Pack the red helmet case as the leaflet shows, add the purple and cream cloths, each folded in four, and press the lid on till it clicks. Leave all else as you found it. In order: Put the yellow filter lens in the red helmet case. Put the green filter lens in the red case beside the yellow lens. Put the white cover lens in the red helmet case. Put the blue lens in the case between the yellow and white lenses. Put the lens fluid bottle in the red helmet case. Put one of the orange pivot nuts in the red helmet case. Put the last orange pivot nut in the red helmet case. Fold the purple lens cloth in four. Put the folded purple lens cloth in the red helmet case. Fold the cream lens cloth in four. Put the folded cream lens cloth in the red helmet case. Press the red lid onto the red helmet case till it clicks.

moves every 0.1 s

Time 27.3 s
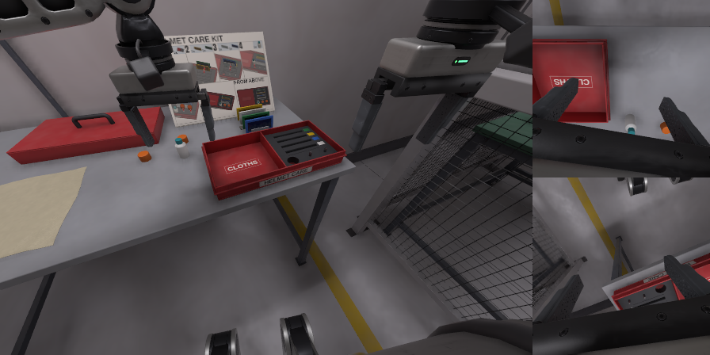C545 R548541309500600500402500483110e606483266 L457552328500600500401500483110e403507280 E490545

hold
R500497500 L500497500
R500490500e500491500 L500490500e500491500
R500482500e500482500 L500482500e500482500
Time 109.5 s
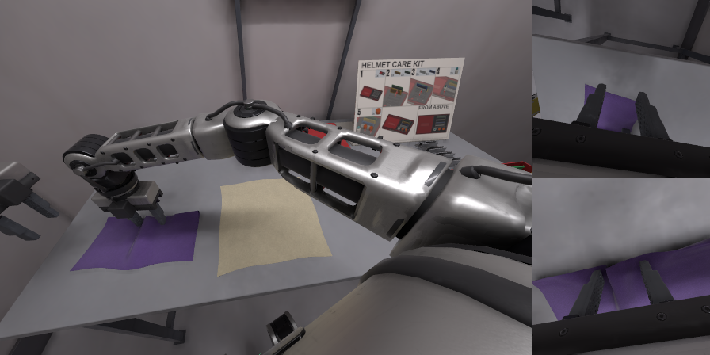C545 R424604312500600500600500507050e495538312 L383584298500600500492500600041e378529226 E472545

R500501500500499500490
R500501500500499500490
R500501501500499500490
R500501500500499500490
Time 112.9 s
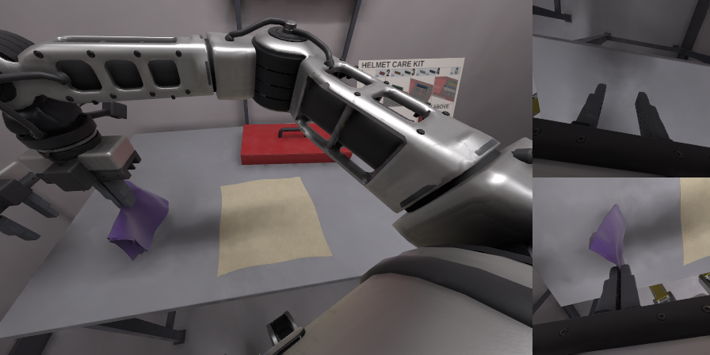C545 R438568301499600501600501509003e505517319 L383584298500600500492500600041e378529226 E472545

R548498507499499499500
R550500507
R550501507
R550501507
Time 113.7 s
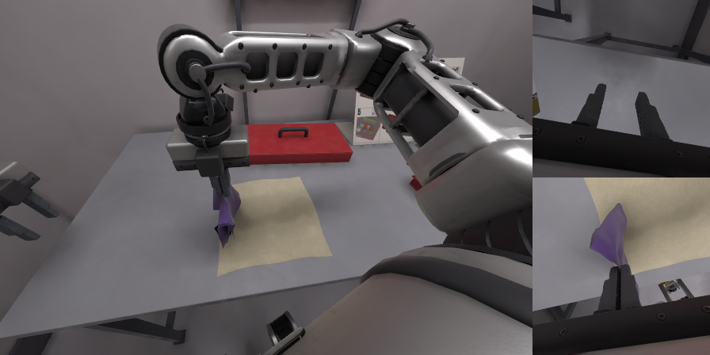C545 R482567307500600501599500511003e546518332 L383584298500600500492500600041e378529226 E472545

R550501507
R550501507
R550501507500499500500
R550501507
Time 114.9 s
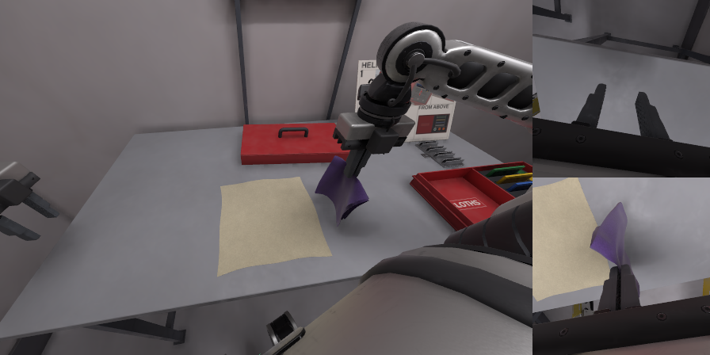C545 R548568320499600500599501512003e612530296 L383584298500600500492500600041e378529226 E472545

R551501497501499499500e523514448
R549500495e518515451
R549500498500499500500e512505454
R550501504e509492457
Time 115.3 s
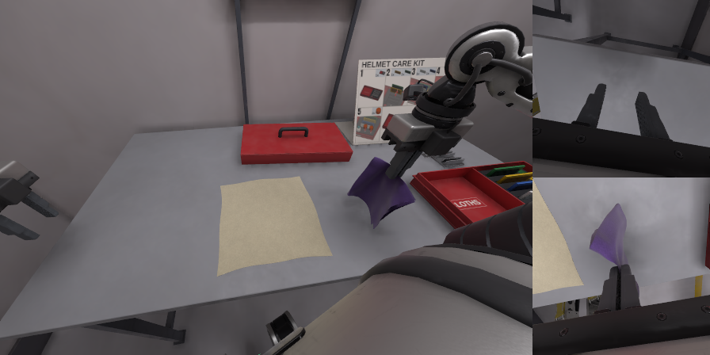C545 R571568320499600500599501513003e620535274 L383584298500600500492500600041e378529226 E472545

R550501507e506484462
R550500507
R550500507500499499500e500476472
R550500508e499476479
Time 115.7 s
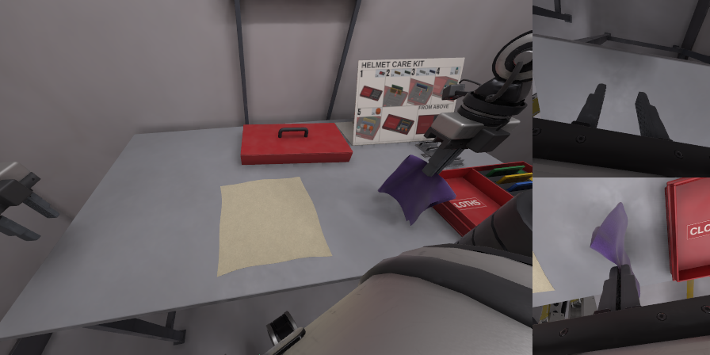C545 R593568323500600499599500514003e622527259 L383584298500600500492500600041e378529226 E472545

R549499508e499491488
R546500507501499500500e500501491
R528501504
R509500501
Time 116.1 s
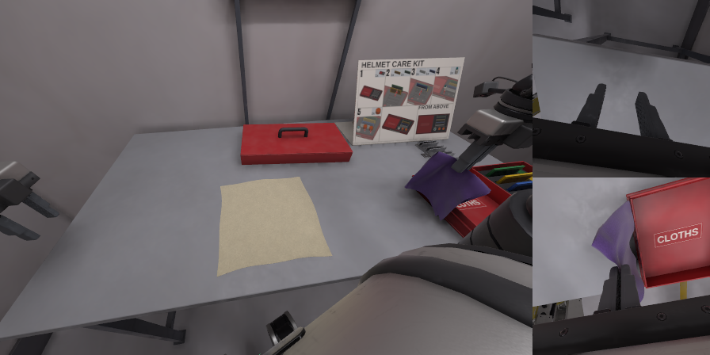C545 R609568325499600500599501515003e621525255 L383584298500600500492500600041e378529226 E472545

R500500500
hold
hold
hold
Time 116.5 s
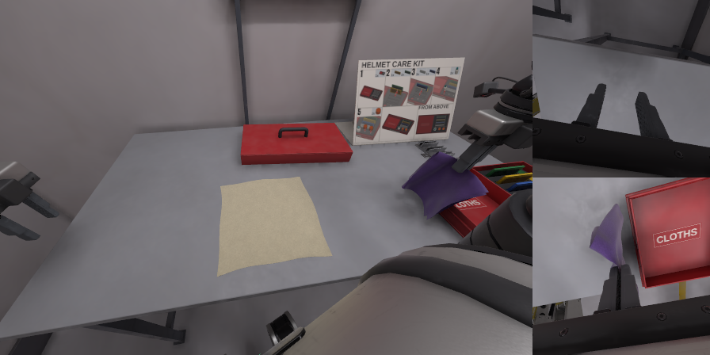C545 R609568325500600500599500515003e621525255 L383584298500600500492500600041e378529226 E472545

R499500501
hold
hold
hold
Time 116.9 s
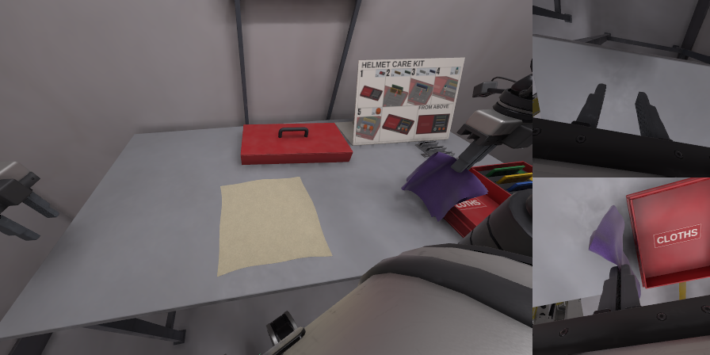C545 R609568325500600500599500515003e621525255 L383584298500600500492500600041e378529226 E472545

hold
hold
R516505502499500502500
R533511504499500504500
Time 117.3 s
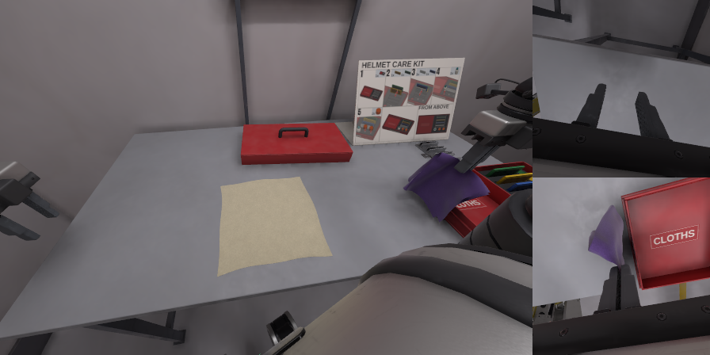C545 R613570326498600499599503515003e622525255 L383584298500600500492500600041e378529226 E472545

R538514505500500505500
R537514505500500505500
R534517505499500504500e501507510
R532520505499500504500
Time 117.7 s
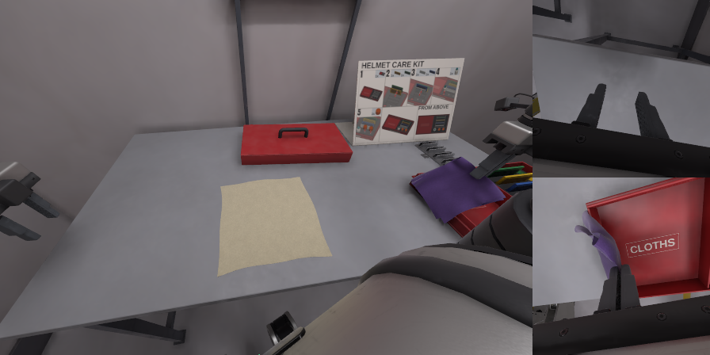C545 R629577328490599498598511515003e622527258 L383585298500600500492500600041e378529226 E472545

R530522505500500504500
R528524504500500504500
R526524504500500504500
R524523504500500504500
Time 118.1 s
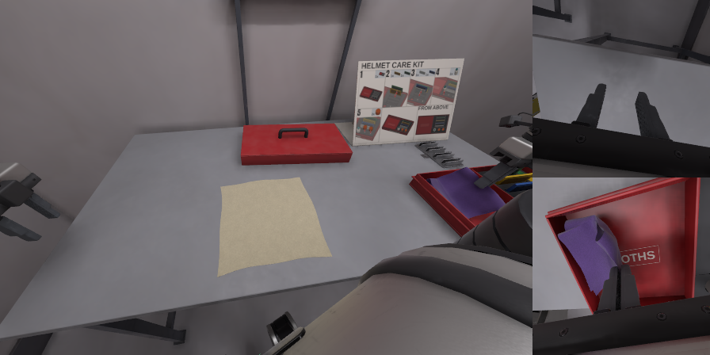C545 R641588330482598498597518515003e622529264 L383585298500600500492500600041e378529226 E472545

R521524503499500504500
R519525503499500504500
R518526503499500504500
R517523502499500504513e492513529
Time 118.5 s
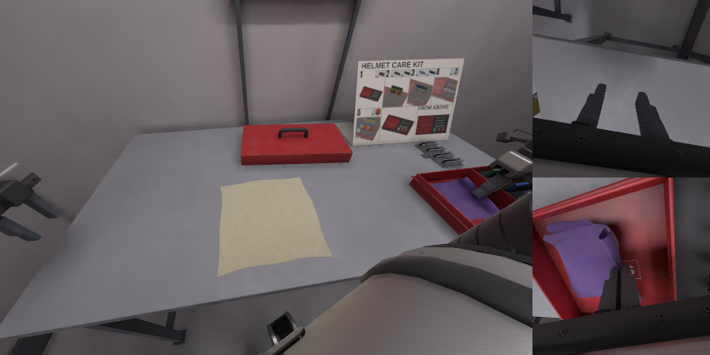C545 R650599331476597496596525514003e620532276 L383585298500600500492500600041e378529226 E472545

R511512502500500502500e495508520
R504502501501500501520e498501506
R501498499500500500500e499498499
R500498499e500499498
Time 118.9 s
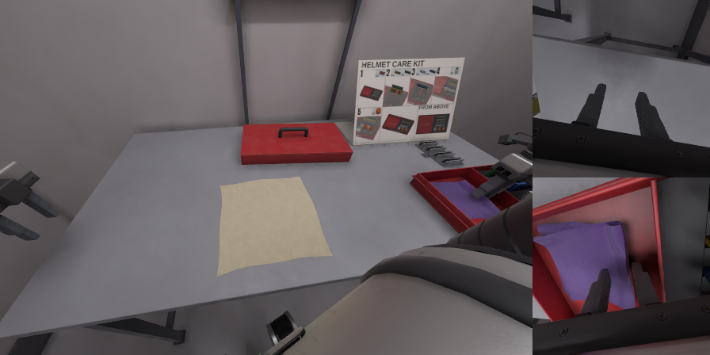C545 R652600331474597496595526515031e618534281 L383584298500600500492500600041e378529226 E472545

Re500501498
R500499500
hold
hold
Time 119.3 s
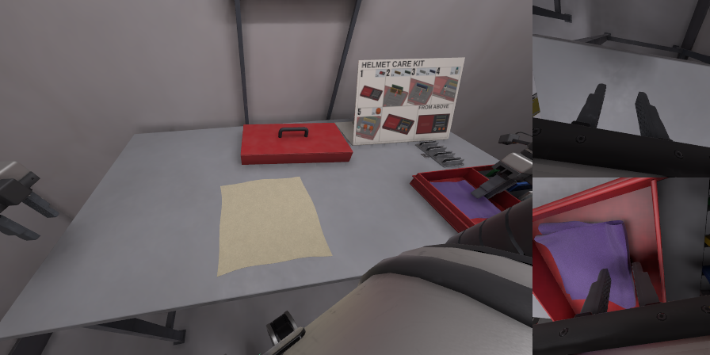C545 R652600331474597496595526515031e619534281 L383584298500600500492500600041e378529226 E472545

R500483500 L522501504
R498468500 L544502507500499500500
R491469498501496500500 L553503508
R481477496501492499500 L552503508499499500500
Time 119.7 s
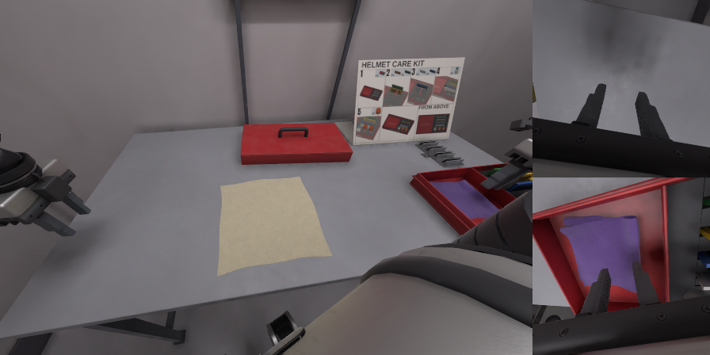C545 R649588331475597496595526519031e620531277 L402585301500600500491500600041e379529231 E472545

R470486492501488498500 L551503509499498500500
R461494491502484498500e505498467 L551503509e513498527
R458497490503482499500e503501470 L551503508501499500500
R457498490503482499500e501500474 L551503508501499500500
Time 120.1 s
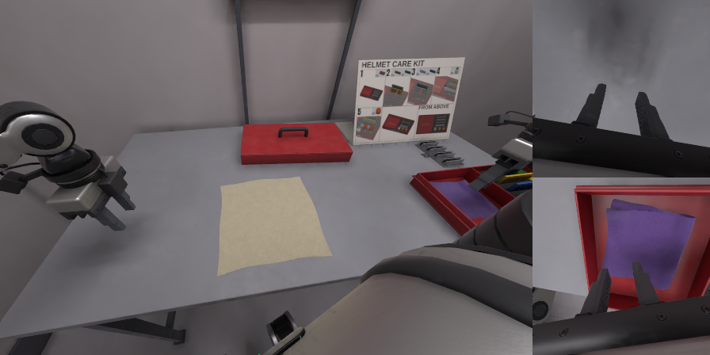C545 R632585327480598494588521542031e622530263 L424586305499600500488500599041e385529242 E472545

R455498490503482499500e501500481 L552503509500499499500
R454498491502481499500e500502485 L551502509500499499500
R454499493502482499500 L551502509500499500500
R453500495502482499500 L551504508500499500500
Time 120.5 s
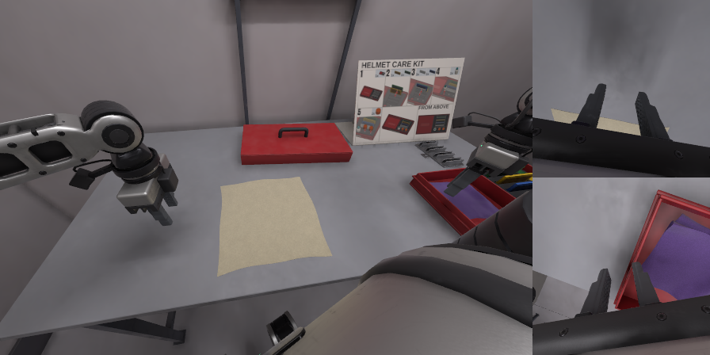C545 R612585323485599492574516565031e622530255 L447588309499600500487500599041e395530256 E472545

R451501497503482499500 L551503509500498500500
R449503498503483499503e500501507 L551502508
R449504499502483499500e501504512 L551502508500499499500
R448503500502482499500e500503520 L548503508500499499500
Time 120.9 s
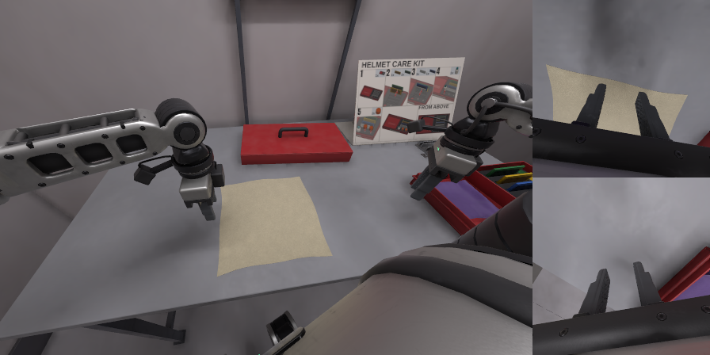C545 R589586322489599493554512583034e622530258 L470589312500600499485501599041e410531269 E472545

R448503500502482499500e499501526 L529502505
R448503499502483499500e498501530 L509501501
R447502499503483499500e495502536
R447503500503482498504
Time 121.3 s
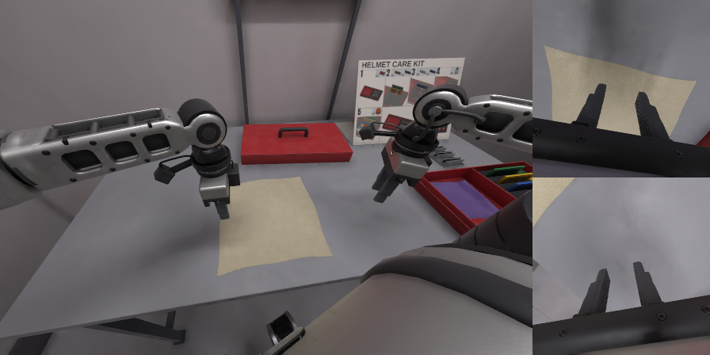C545 R566587322494600495530507595035e621530271 L475589313500600500484500599041e416531272 E472545

R448503500503482498500
R448503500502483499500
R448503500502483499500
R448503500503483499503
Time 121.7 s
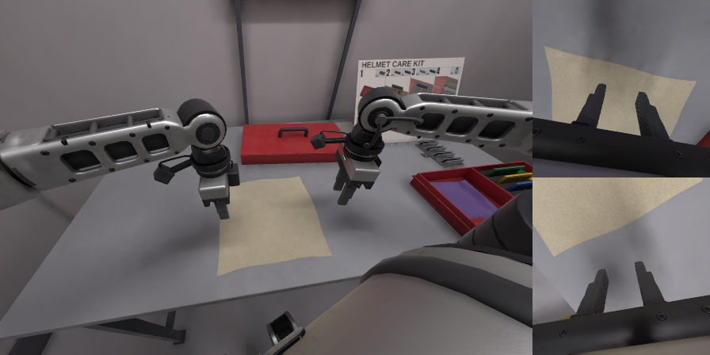C545 R543588322498600497503503600041e613531294 L475589313500600500484500599041e416531272 E472545

R448503500503482498500
R452502500502483498500
R470501500501490500500
hold
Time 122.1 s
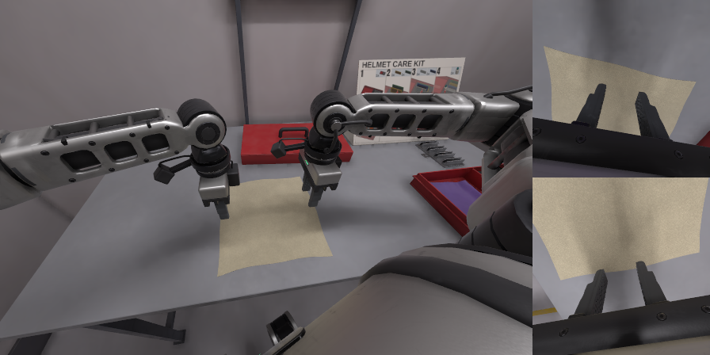C545 R527589322500600500484500599041e598533313 L475589313500600500484500599041e416531272 E472545

R500500500
hold
R500504501 L500504501
R504522502500501500500 L500521501500501500500
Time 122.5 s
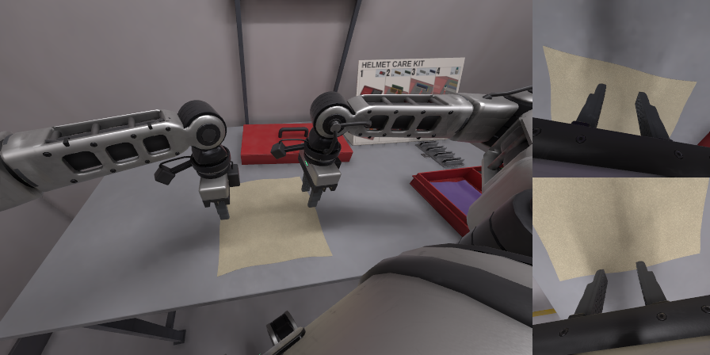C545 R527591322500600500484500599041e598533313 L475591313500600500484500599041e416532272 E472545

R507539504501502500500 L500538501
R505536503501502500500 L500536501500501500500
R502523501e499502501 L500524501e502508500
R501511500 L500511500501501500500e502502501
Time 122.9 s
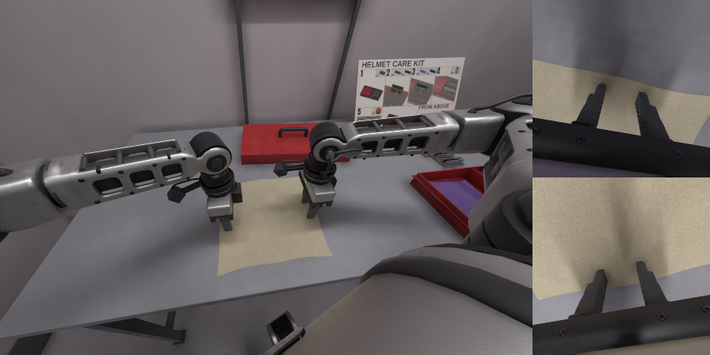C545 R528604323500600501486499599041e599536313 L475604314500600500486500599041e417539272 E472545

R500503501500500500490 L500503500501500500489
hold
R500503500500499500490 L500503500499499500490
L500503500500499500490
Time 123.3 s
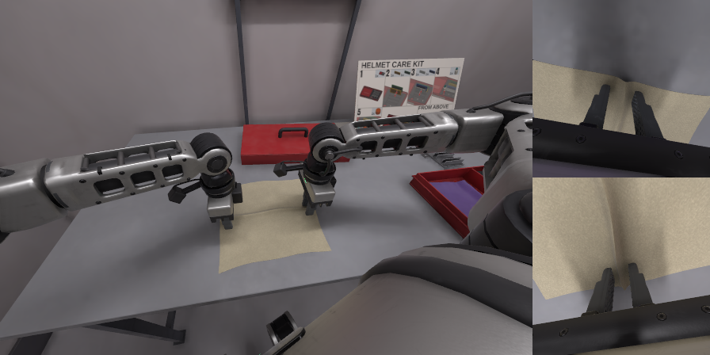C544 R528604323500600500485500599021e598536313 L475604314500600500485500599031e417539272 E472545

R501503500500499500490 L500503500500499500490
L499503500500499500490
R501503500500499500494 L499503500500499500490
R501503500500499500494 L499503500500499500494
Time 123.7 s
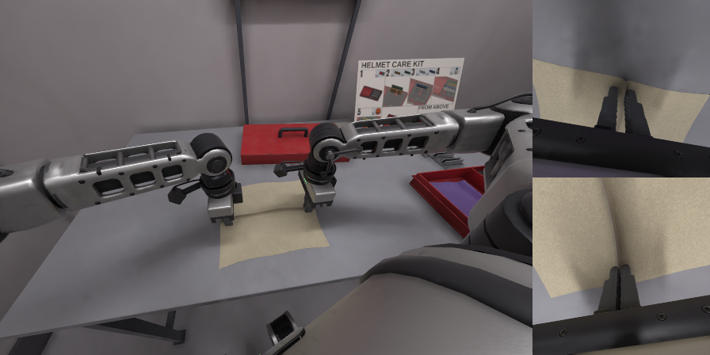C544 R528604323500600501484499599002e599536313 L475604314500600501484499599002e417539272 E472545

R500503500499499500500 L500503500499499500494
L500503500499499500500
R501503500500499500500
hold
